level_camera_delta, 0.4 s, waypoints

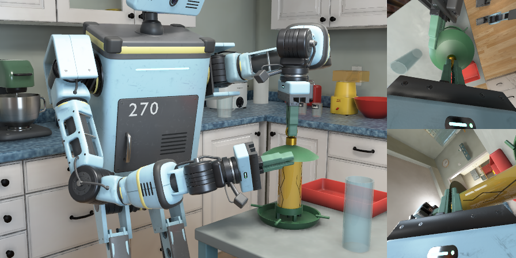R 220 255 1076, 98 -20 4, 17 88 45, 5. L 237 198 1129, 0 100 0, -7 0 100, 4. Base. Camera 422, 0 17 99, 100 0 0

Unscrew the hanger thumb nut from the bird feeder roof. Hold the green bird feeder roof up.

R500500500500500500496 L500501500500411501497 B500500500
